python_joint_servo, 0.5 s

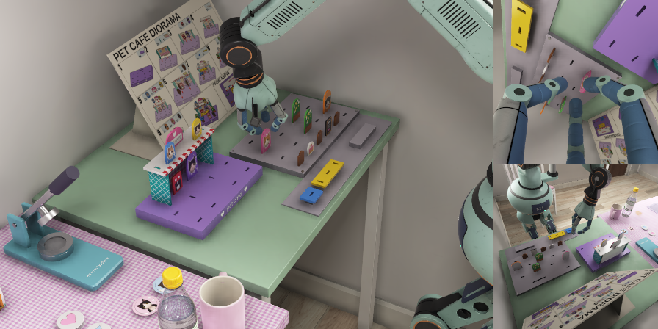R joints -5 31 93 -26 56 31, 494 -44 130, -8 -36 -93, 98 -18 -1, 24, tips 0 -20 147, 17 10 146, -17 10 147. Torso joints 240. Base. Camera 16 1254 981, 31 -76 -57, -93 -35 -4
arm.servo_j([-0.087, 0.535, 1.622, -0.452, 0.985, 0.545])
arm.gripper.move(0.024)
arm.move_thumb(0.000, -0.020, 0.147)
arm.move_index(0.017, 0.010, 0.146)
arm.move_middle(-0.017, 0.010, 0.147)
torso.move(0.240)
base.move(0.000, 0.000, 0.000)

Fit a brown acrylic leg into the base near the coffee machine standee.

arm.servo_j([-0.103, 0.636, 1.829, -0.804, 0.884, 0.919])
arm.move_middle(-0.017, 0.009, 0.147)
